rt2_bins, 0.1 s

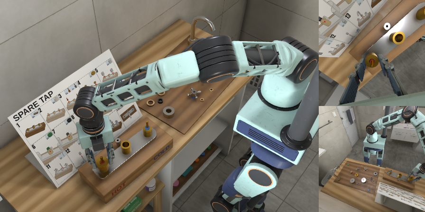R 385 485 127, 0 0 -100, -58 -82 0, 41. Base. Camera -144 858 1126, 40 -51 -76, -79 -61 -1

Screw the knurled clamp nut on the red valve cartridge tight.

0 128 128 128 128 128 84 201 128 128 128
